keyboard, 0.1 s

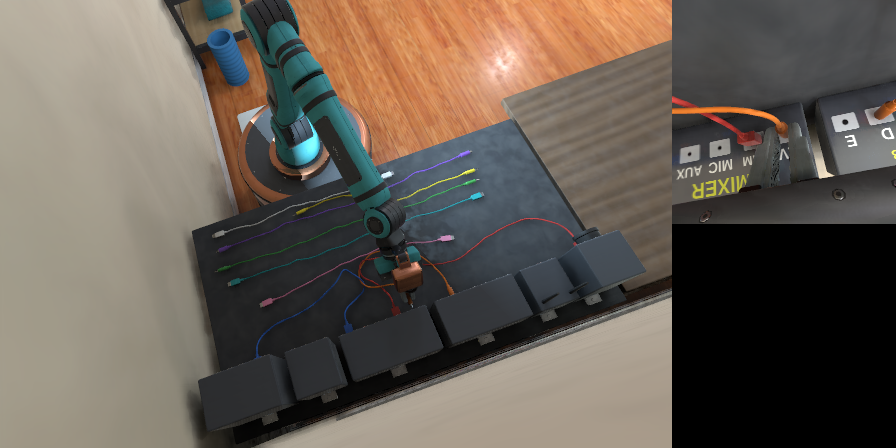R 74 1080 239, 24 65 -72, 95 0 32, 11. Camera 1133, -10 92 38, 99 11 0

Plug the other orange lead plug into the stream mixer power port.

> d1 f2 s1 x10
